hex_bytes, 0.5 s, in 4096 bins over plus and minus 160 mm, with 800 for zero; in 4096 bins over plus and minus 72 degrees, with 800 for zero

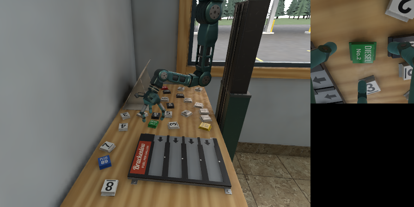R -25 513 817, 0 100 0, 77 0 64, 98, tips 0 -57 152, 50 29 152, -50 29 152. Base. Camera 573, -1 47 89, 100 1 0

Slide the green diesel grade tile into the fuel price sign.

7CA82A95B8028027F277B80089B80077B7B38008857B38007FC800800
